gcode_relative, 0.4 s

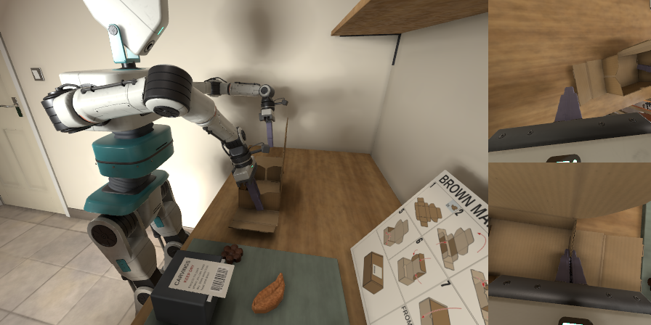R 508 -60 18, 33 -1 -94, -3 -100 0, 3. L 513 343 99, 13 -35 -93, -8 -94 35, 0. Base. Camera 581 -743 493, -17 90 -41, 98 18 -1

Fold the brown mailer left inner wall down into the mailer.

T1 G91 G1 X0.0 Y0.0 Z0.0 A0.0 B0.0 C0.0 S0.3
T2 G91 G1 X0.5 Y-1.9 Z-43.7 A-0.9 B0.1 C0.0 S0.0
